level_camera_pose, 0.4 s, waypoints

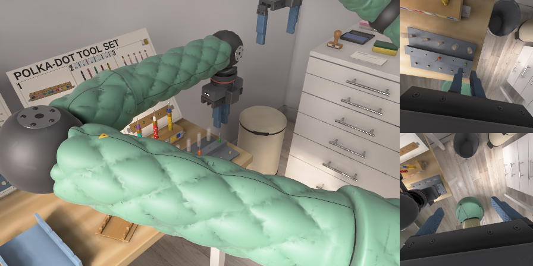R 199 312 867, 0 100 0, 76 0 65, 110. L 60 527 779, -1 100 0, 71 0 70, 18. Camera 620, 0 59 81, 100 -1 0
R550578467500600500576500565110 L515632445499600500571500570018

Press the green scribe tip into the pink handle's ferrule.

L515635445500600500571500570018
